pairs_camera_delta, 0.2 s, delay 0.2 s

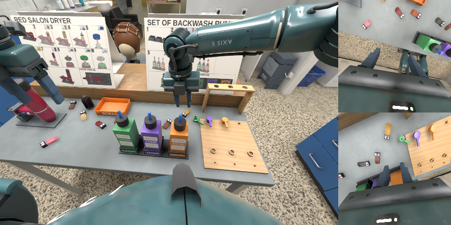R 53 -34 479, 15 68 72, 97 5 -25, 30. L -323 -36 324, 0 69 72, 100 2 -2, 76. Base. Head 5 46. Camera 465, 0 -69 -72

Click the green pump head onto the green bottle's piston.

R: position x=+50 y=+15 z=+71 rotation rx=+0.2 ry=+6.6 rz=+0.2 | L: position x=+0 y=+0 z=+0 | base forward=+0 left=+0 turn_left=+0.0
